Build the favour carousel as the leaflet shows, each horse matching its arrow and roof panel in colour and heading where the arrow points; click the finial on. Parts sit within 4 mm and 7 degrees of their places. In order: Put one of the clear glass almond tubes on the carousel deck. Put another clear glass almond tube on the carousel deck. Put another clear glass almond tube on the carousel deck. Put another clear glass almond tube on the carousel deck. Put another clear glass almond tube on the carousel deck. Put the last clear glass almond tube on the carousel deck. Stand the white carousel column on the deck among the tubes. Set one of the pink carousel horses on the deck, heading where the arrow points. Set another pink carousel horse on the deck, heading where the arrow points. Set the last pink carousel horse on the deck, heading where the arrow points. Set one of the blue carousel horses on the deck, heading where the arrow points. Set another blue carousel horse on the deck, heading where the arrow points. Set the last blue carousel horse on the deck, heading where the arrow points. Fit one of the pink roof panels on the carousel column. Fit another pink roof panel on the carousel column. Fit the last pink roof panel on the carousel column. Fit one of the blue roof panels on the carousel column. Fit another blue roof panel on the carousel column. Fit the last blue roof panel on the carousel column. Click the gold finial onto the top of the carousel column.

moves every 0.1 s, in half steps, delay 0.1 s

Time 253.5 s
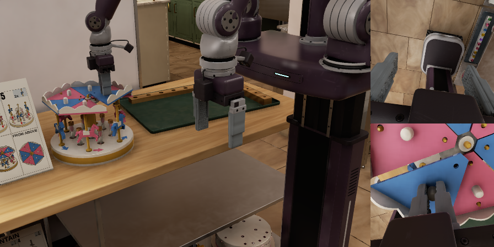C523 R433610580501600501457500590013e477499576 L514587444500600500442500581094e555480471

hold
R503498498
hold
hold
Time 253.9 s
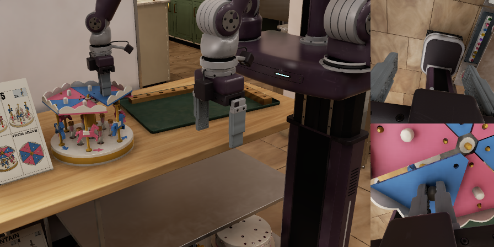C523 R433610580500600501457499590013e477499576 L514587444500600500441500581094e555480471

R504498502
R505498501
hold
hold
hold
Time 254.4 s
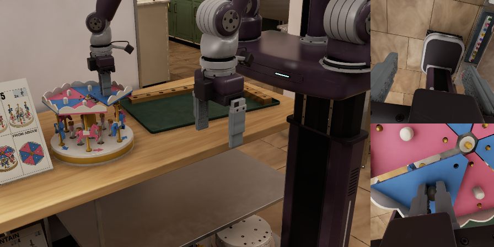C523 R433610580500600501457499590013e477499576 L514587444500600500442500581094e555480471

R502500499
R502502496499500503500
R502506496
R502508496
R503508498
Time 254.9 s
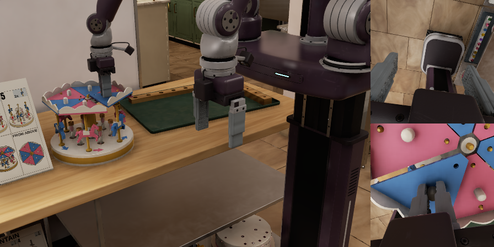C523 R433611579499600501457499590013e477500576 L514587444500600500442500581094e555480471

R502508499
R502508499
R503508501
R504506500
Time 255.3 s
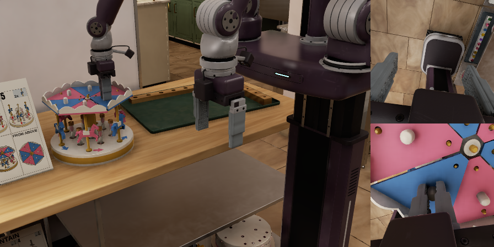C523 R433613579499600500457499590013e476501576 L514587444500600500442500581094e555480471

hold
hold
R502500499500500500527
hold
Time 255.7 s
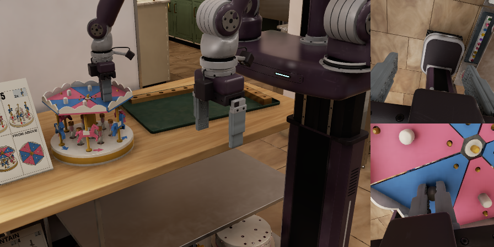C523 R433614579499600500457499590013e475502576 L514587444500600500442500581094e555480471

R503500501
hold
hold
hold
R502486499
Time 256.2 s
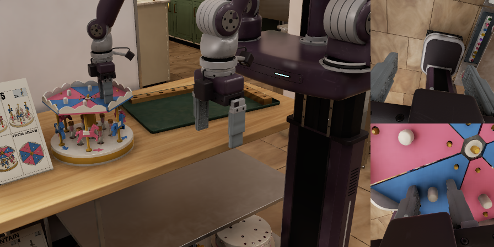C523 R433615579499600500457499590040e475502576 L514587444500600500442500581094e555480471

R502470499
R503442501
R504418502
R512416512498502501500
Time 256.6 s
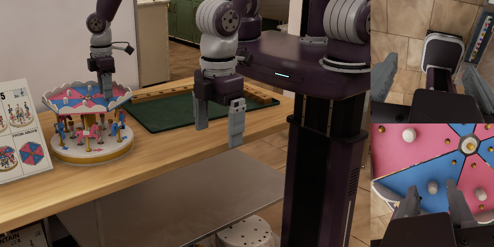C523 R433608579499600500457499590040e478498576 L514587444500600500442500581094e555480471

R518430531498506501500
R533458560499514503500
R547482586498520504503
R554494603498524504500
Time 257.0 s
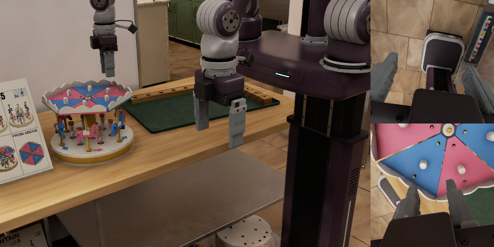C523 R437594586497600500462499592040e486487580 L514587444500600500442500581094e555480471

R558498610499526505505
R561500610499524505500
R561500610500524504500
R561508610501526506500
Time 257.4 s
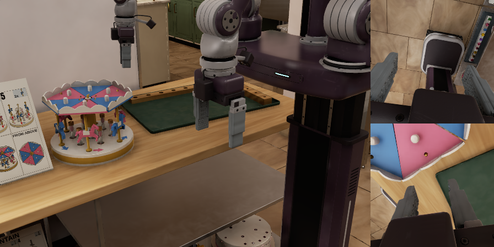C523 R448594610493600498479501598045e494484592 L514587444500600500441500581094e555480471

R561520610501526506503
R559538611501526506500
R560554613501526506500
R562566612503526505500
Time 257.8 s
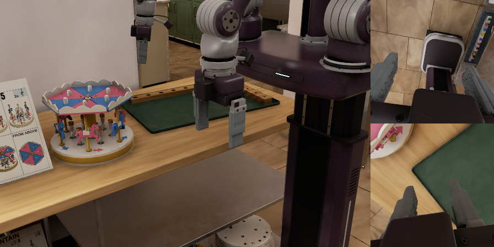C523 R460598634487599499498501600048e500487606 L514587444500600500441500581094e555480470

R562574612503526505500
R560574613503526505500
R562574612504526507500
R562574612506526506500
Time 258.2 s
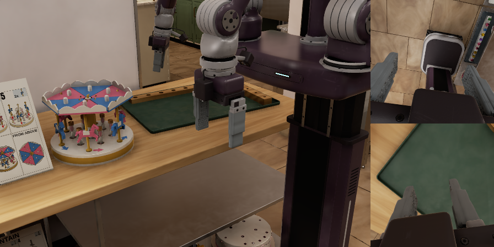C523 R473614659483599501517502599048e505501624 L514587444500600500442500581094e555480470

R560574613506526506500
R560574613506526506500
R559572611506526506500
R555564605506524506500
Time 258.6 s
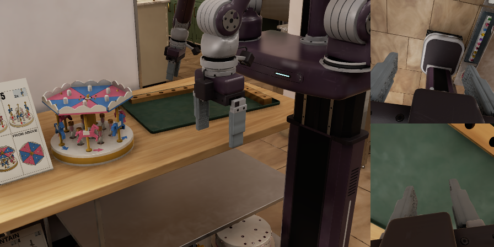C523 R485630684479598506535501594048e513521639 L514587444500600500442500581094e555480470

R549552590506522506500
R533532560505514504500
R518516531504508502500
R508506514
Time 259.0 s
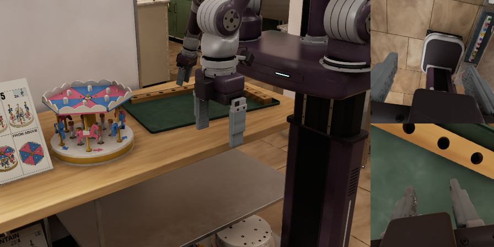C523 R495642703477597511548502587048e520540646 L514587444500600500442500581094e555480470

hold
R500498500502500499500
hold
hold
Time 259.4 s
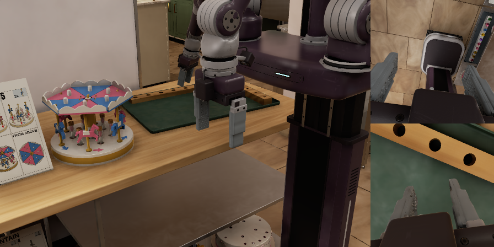C523 R496643705477597512550501587048e521542647 L514587444500600500441500581094e555480470

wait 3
R499496498
hold
hold
R501498497
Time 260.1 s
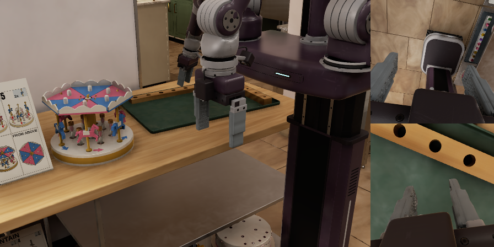C523 R495643705477597513550501587048e521542647 L514587444500600500442500581094e555480470

hold
B496500500
B485500500
B471500499
B459500499
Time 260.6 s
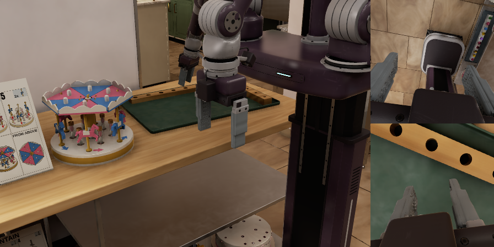C523 R498642707478597513550500587048e523542648 L516588446500600501442500581094e557480472

B450501499
B445501499
B446500499
B451500500
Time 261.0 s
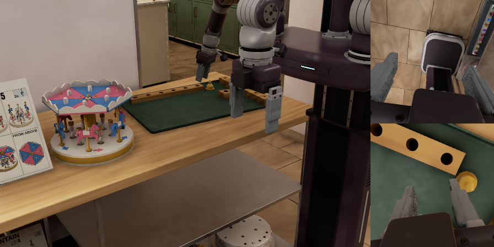C523 R518643721477597512550501586048e541542661 L536587460499600500442500581094e575480484

B461500500
B475500500
B489500500
hold
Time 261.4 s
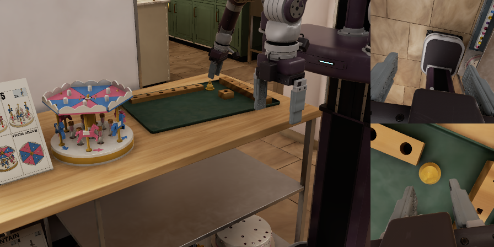C523 R531643730477597512550501586048e554542670 L549586469499600500442500581094e588480494

hold
hold
hold
hold
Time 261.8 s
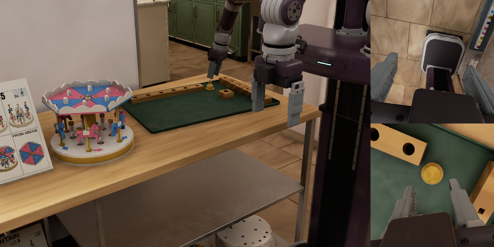C523 R529643729477597513550500586048e555542671 L547587468500600500442500581094e589480494

hold
hold
hold
R495508496
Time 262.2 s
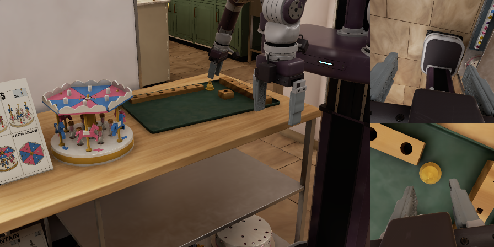C523 R530643729477597513550501586048e555542671 L548587468500600500442500581094e589480494

R492520498502500499500
R488536503
R486546504
R489542502
